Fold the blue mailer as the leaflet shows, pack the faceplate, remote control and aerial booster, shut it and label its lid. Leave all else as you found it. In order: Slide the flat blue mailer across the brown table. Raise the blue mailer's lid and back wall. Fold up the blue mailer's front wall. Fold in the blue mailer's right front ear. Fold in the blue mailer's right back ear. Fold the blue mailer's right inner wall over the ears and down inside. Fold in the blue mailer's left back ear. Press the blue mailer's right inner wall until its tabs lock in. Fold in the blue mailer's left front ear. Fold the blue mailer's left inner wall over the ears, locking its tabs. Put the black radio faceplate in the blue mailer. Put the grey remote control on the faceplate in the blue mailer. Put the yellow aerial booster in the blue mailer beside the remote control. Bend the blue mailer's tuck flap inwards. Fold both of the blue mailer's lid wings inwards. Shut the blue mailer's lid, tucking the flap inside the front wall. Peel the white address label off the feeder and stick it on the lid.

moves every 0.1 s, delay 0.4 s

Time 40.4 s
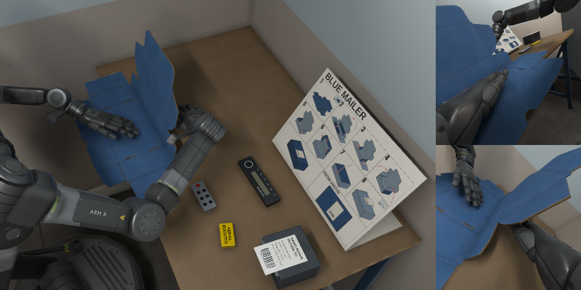C551 R480761463493599514461484591033t560600577i527643597m504653602r482645598l460623585e456727371 L412779470531589466407536508029t556396574i527357597m505347602r484358601l458378586e299732484

R498482462489516498500t501500500 L480477496509486498500r498491492l506496498e469502475
R498483462488516500500 L480477495511485496500l509490494e469509461
R498484464487515501500 L481478496513485496500r500497496l508490493e472512451
R498483465485513501500 L483479497513485496500l504491493
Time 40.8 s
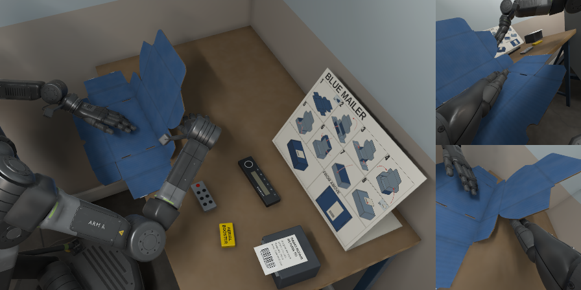C551 R483755447499600502485498599029t555604574i527643597m504653602r482645598l460623585e457729356 L408771470530591471405531502029t556396574i527357597m505347602r484363605l450392596e293729485

R497483466484513501500t498501500 L484480499513485496500l501494494
R497485469485512502500 L486484500511487497500
R498488476488510502500 L490489501507492499500
R499492484491506501500t501500500 L495494501504496500500l501501501
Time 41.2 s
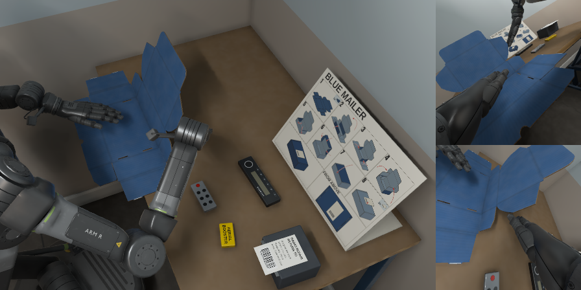C551 R483749433499599487504513599030t557603574i527643597m504653602r482645598l460623585e459727349 L401763469538592491408537489029t556396574i527357597m505347602r483356598l459382590e284732473

R500496493495503501500 Ll500498497
hold
Rt499500500
hold
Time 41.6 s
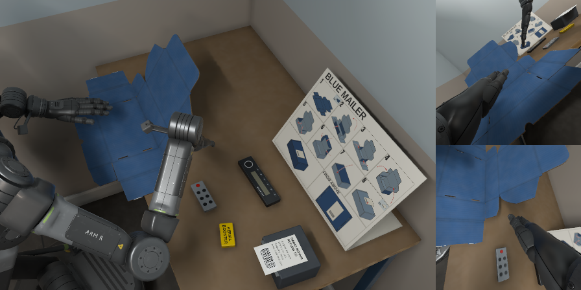C551 R481743420493595468520532593029t556604574i527643597m504653602r482645598l460623585e462722346 L396757469541591509411542480029t556396574i527357597m505347602r483355597l460380589e278735452

Rt499500500
Rt499501500
hold
R500501502t499501500 L501501501
